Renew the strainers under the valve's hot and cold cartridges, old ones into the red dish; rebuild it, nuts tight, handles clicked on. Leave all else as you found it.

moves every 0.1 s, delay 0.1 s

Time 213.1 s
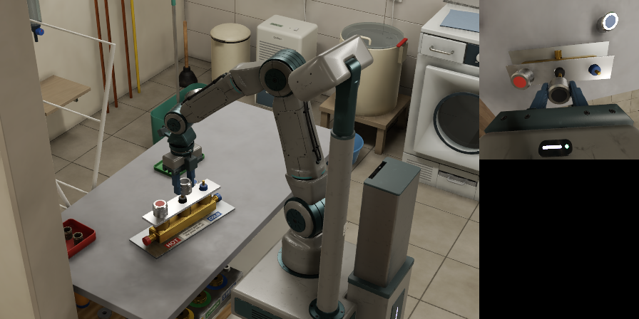C534 R457816687500600500569500572041e524707656

R499501501
hold
hold
R500505500
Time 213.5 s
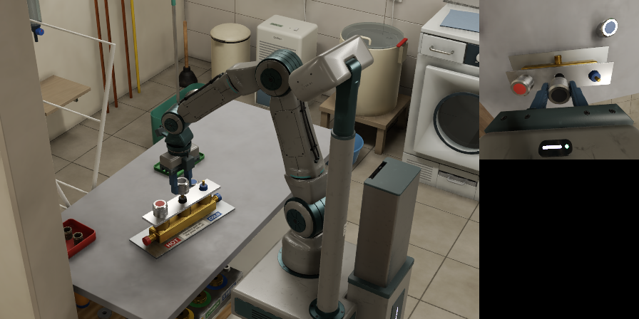C534 R456817688500600500569500572041e522708657

R500510499
R500514500
R501514500e496504509
R501513500
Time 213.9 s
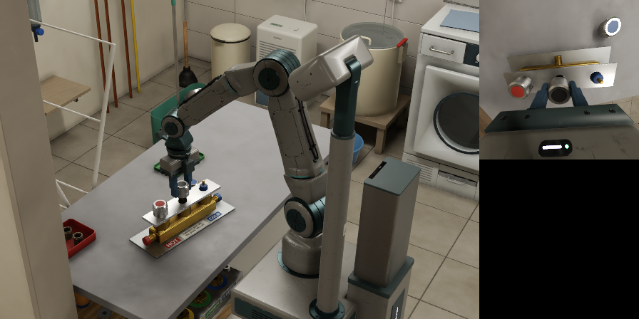C534 R456821688500600500569500572041e520709659

R500513500
R499514500
R500513500
R501511500
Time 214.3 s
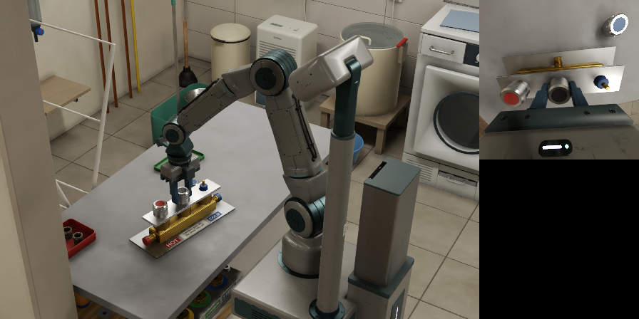C534 R456826688500600500569500572041e519710662

R500513500
R500511500
R500507500
R500502500
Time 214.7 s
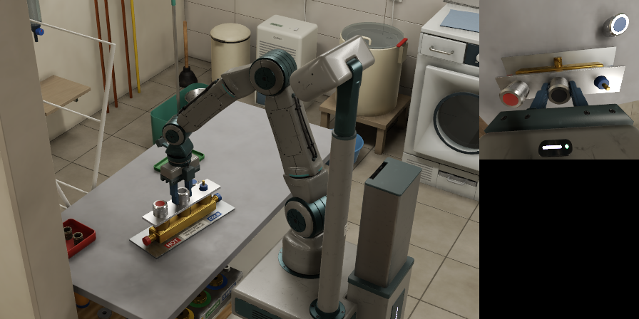C534 R456826688500600500569500572041e518710662

R500498500
R500497500
hold
R501497500
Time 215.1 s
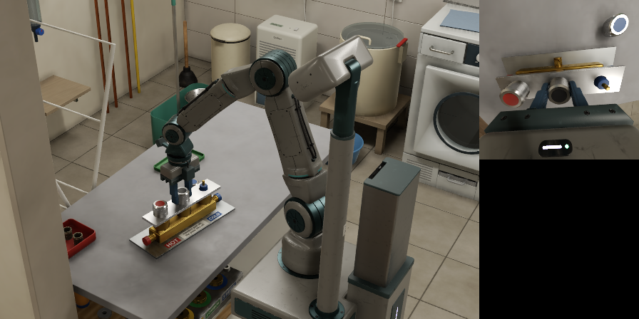C534 R456826688500600500569500572041e519710662

hold
hold
R500500500
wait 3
R501500500500500500519
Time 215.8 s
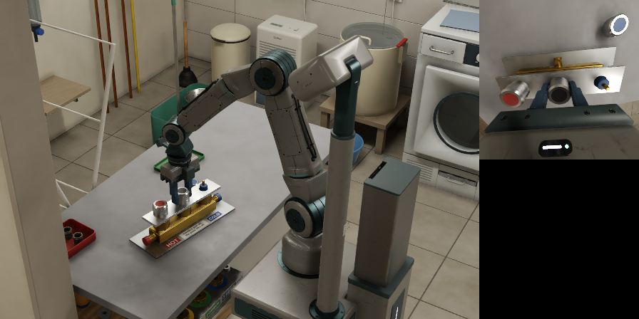C534 R456826688500600500569500572041e519710662

hold
hold
hold
R500494500
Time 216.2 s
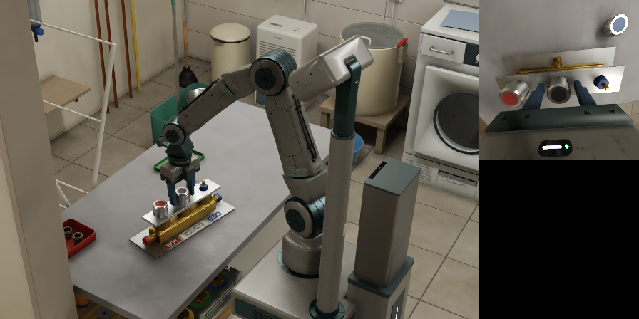C534 R456826688500600500569500572060e519710662

R500481499
R500470502
R501468507
R502475518
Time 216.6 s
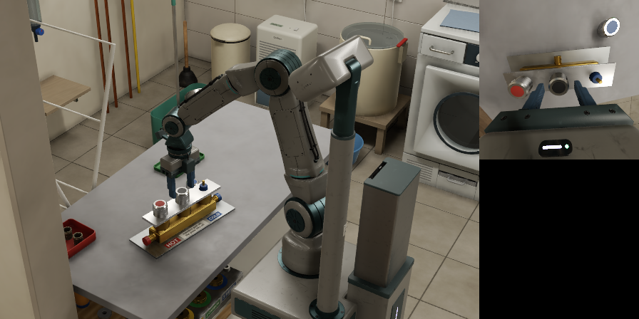C534 R456818689500600500569500572060e522709659

R503488533
R505501545
R506513553
R506520554
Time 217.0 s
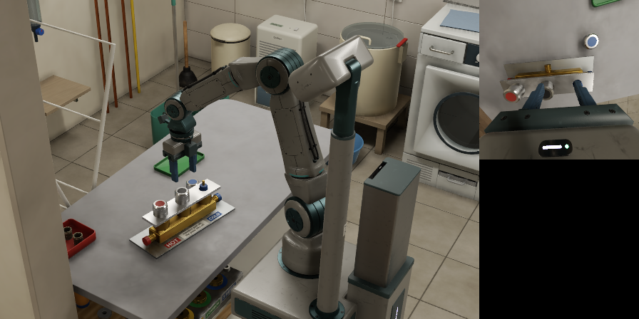C534 R458814703500600500569500572060e523709661

R506527553
R505532549
R505537544
R503537535500500501500
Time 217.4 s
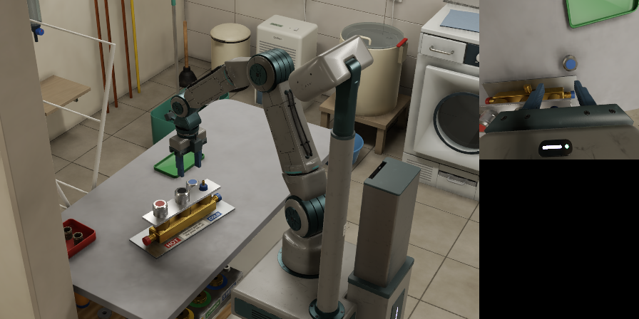C534 R461825723500600500569500572060e518715675

R503534523
R501525511
R500513503
hold
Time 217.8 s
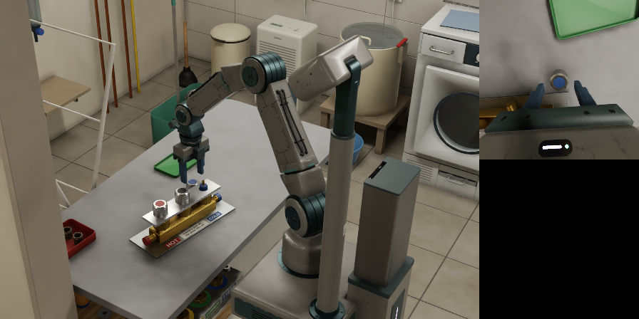C534 R462838732500600500569500572060e514723686

hold
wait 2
R500508500
R500516500
R500521500
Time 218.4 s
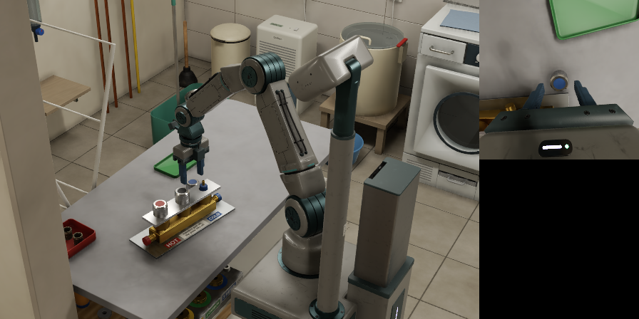C534 R462839732500600500569500572060e513723686

R500520500
R501516500
R500512500
R500507500
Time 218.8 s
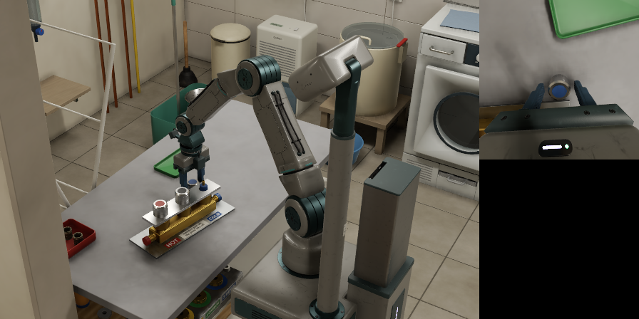C534 R462847732500600500569500572060e510727690

hold
hold
hold
R500499500500500500460
R500499500500500500460
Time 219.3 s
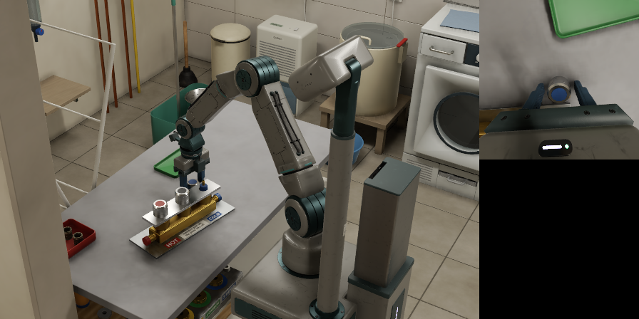C534 R462848732500600500569500572060e510728690

R500500500500500500460
R500500500500500500490
R500495500500500500490
R500486500500500500490
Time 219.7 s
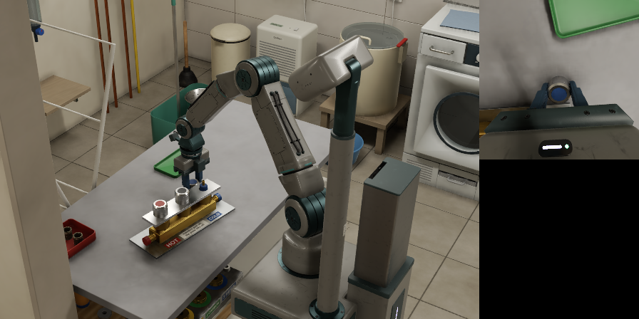C534 R462848732500600500569500572041e510728690

R501473498e512488491
R502462494
R504455488
R506453481
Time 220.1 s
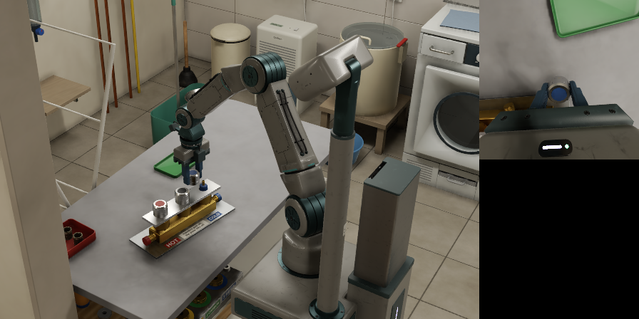C534 R462837731500600500569500572041e514723686

R509456474
R512462467
R514470461
R515479457
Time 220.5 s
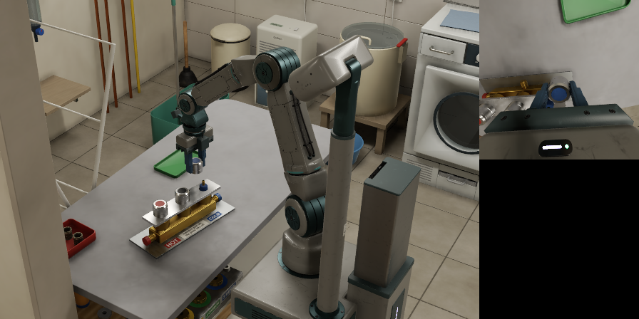C534 R466820719499600500569500572041e521713673

R514490460
R511500469
R507505481
R503504492
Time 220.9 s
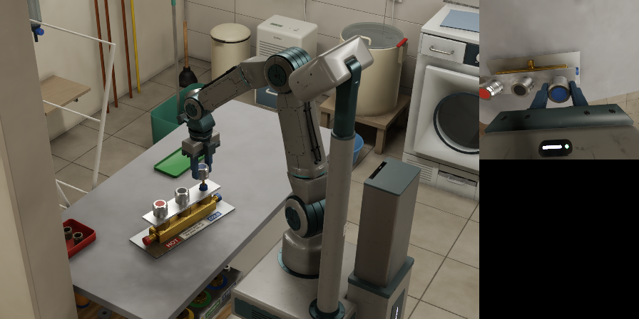C534 R471816705500600500569500572041e528708660

R500501498500500499500
hold
hold
R501506501
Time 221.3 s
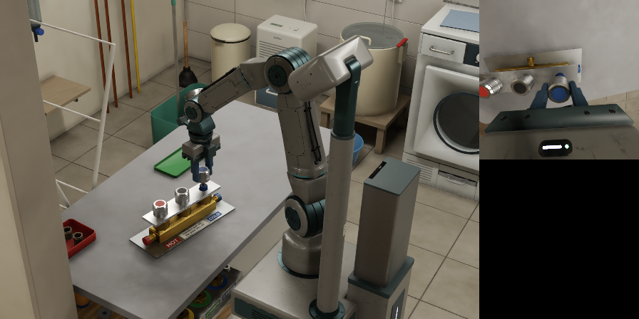C534 R471817703500600500569500572041e528707659

R501511501
R500514501
R500514500
R500513500
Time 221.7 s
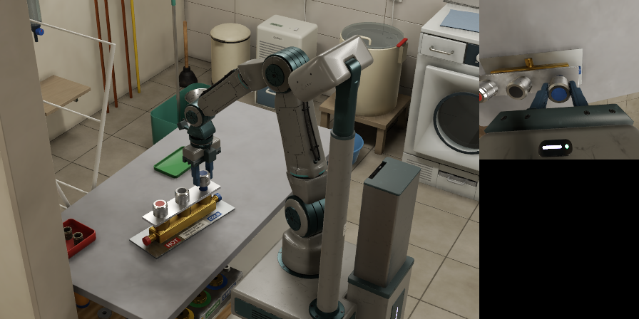C534 R471821704501600500569500572041e527708661

R500513500
R500513500
R500513500
R501514500
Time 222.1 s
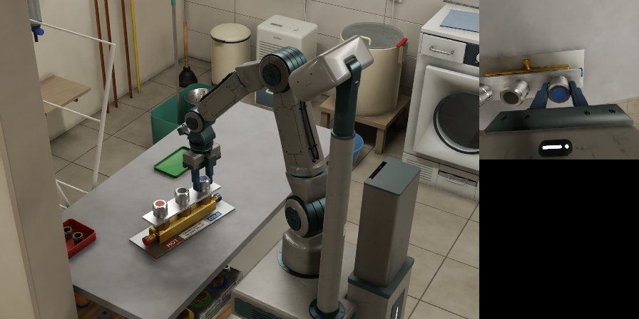C534 R471825704500600500569500572041e525709663

R500515500
R501513500
R501509500
R501504500
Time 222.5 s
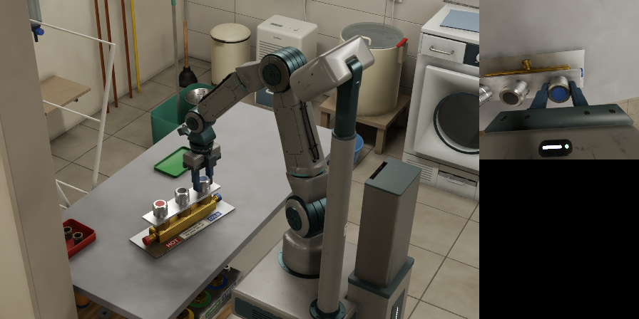C534 R471826704500600500569500572041e525709664

R501499500
R500498500
R500498500500500500500
hold
hold
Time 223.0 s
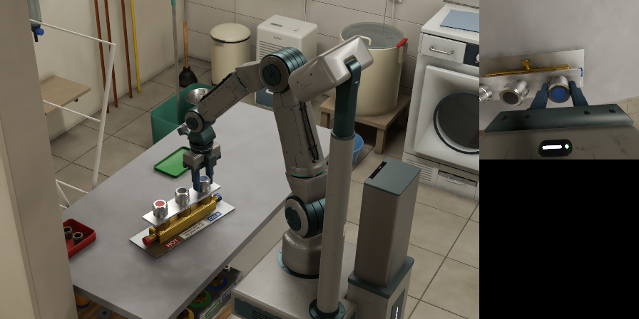C534 R471825704500600500569500572041e525709663

R500499500500500500529
hold
hold
hold
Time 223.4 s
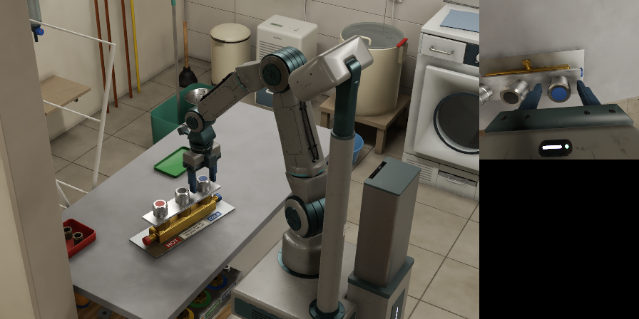C534 R471825704500600500569500572070e525709663

R500498500
R500488500
R500475500
R501465499
R502461498
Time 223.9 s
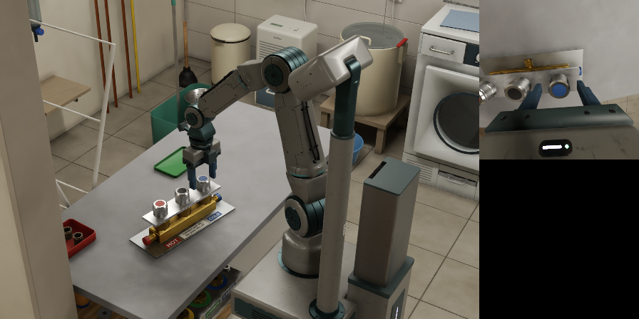C534 R471820704500600500569500572070e527708661

R507463494
R513467490
R520472484
R525477479
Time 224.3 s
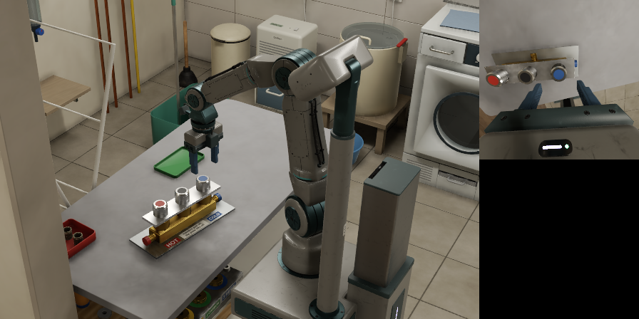C534 R474805702500600500569500572070e533705651

R526484479
R523490481
R514495489
hold
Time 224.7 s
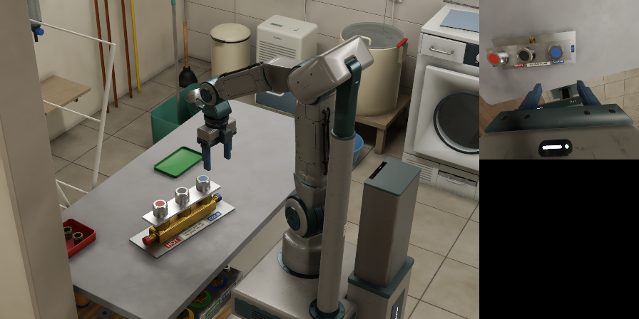C534 R483798694500600500569500572070e542703637

hold
hold
hold
hold
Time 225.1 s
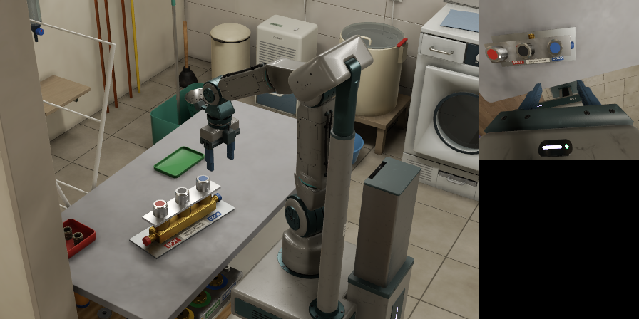C534 R485798692500600500569500572070e543703636

hold
hold
hold
hold
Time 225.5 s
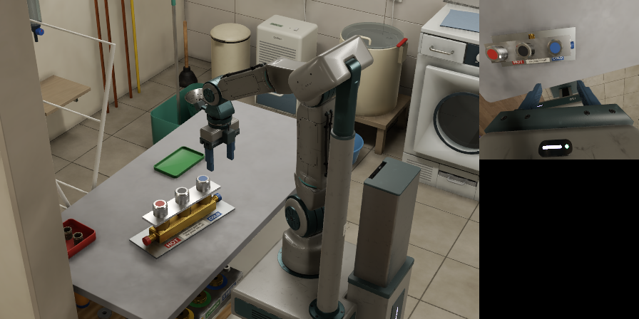C534 R485798692500600500569500572070e542703636

hold
hold
hold
hold
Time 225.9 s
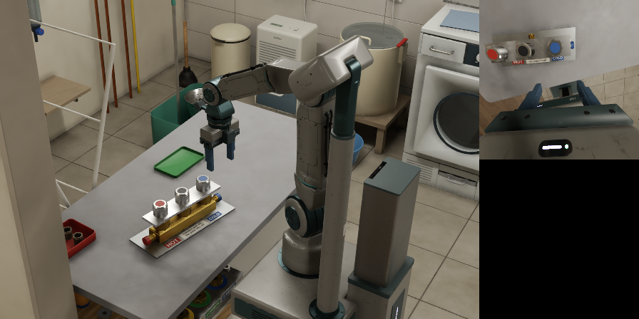C534 R485798692500600500569500572070e542703636

done
